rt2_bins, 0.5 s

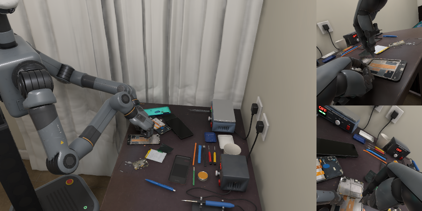R 452 -336 791, 6 3 -100, 53 -85 0, 0, tips 16 41 124, 24 52 125, 6 44 67, -13 41 60. L 475 -232 732, -28 -29 -92, -24 94 -22, 0, tips 36 -78 95, 30 -110 120, 6 -40 65, -13 -37 59. Camera -87 -1131 1620, 50 66 -57, 79 -61 0

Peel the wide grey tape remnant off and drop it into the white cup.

0 129 127 130 128 128 128 255 128 128 128 128 128 128 128 128 129 128 128 129 128 128 128 128 128 128 255 128 128 128 128 128 128 128 128 128 128 128 128
